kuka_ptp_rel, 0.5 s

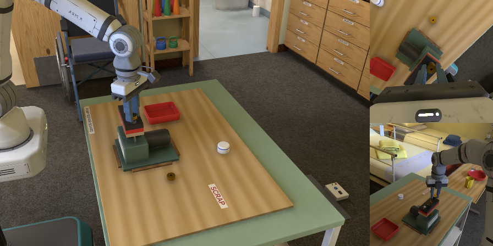R joints 31 14 106 0 60 -168, 466 -240 187, 0 0 -100, -68 -73 0, 23. Torso joints 461. Base. Camera 367 -1162 746, 23 81 -54, 96 -27 0

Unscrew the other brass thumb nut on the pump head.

PTP_REL {A1 0.07, A2 0.09, A3 -0.10, A4 0.03, A5 0.03, A6 -0.28}
GRIP(34.0)
